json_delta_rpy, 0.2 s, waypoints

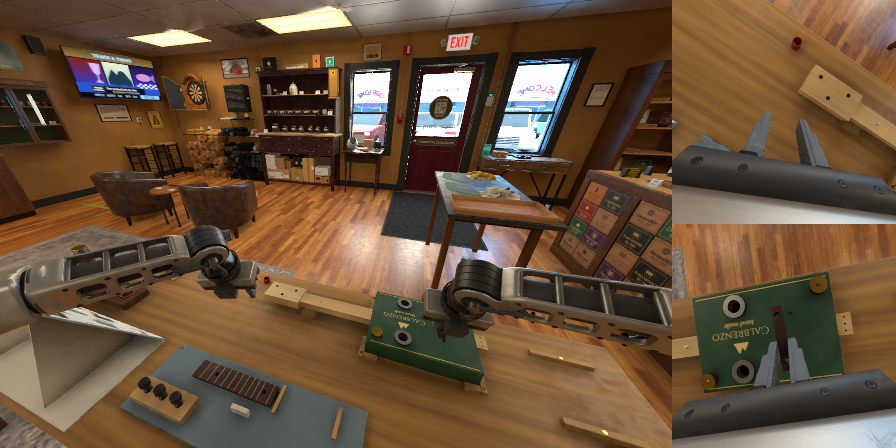R 516 -152 95, 43 -3 -90, -7 -100 0, 13. L 508 321 112, 41 8 -91, 21 -98 0, 35. Base. Camera 130 16 515, 88 16 -44, 18 -98 0

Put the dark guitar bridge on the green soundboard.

{"right": {"position": {"x": 7.8, "y": -14.5, "z": -11.0}, "rotation": {"roll": 0.0, "pitch": 0.0, "yaw": -3.5}, "grip": 0.00}, "left": {"position": {"x": 0.1, "y": 0.2, "z": 0.0}}, "base": {"forward": -0.1, "left": 0.0, "turn_left": 0.0}}
